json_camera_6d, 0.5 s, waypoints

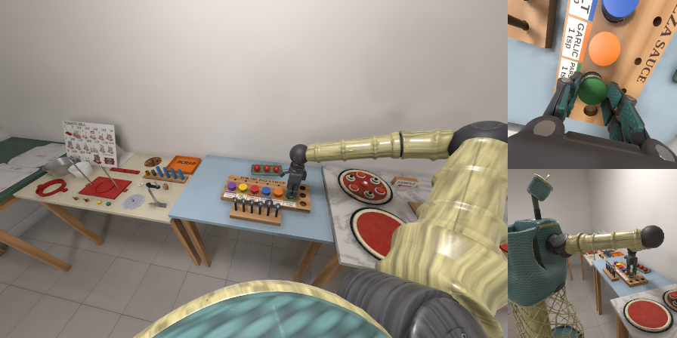R 196 110 878, 0 75 66, 18 -65 74, 45. Base. Head -24 41. Camera 742, 0 -75 -66
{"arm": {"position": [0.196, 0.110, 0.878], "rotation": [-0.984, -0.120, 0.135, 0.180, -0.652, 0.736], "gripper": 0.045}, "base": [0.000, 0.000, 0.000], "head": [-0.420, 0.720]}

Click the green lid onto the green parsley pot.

{"arm": {"position": [0.193, 0.123, 0.888], "rotation": [-0.983, -0.121, 0.135, 0.181, -0.652, 0.736], "gripper": 0.034}, "base": [0.000, 0.000, 0.000], "head": [-0.419, 0.720]}
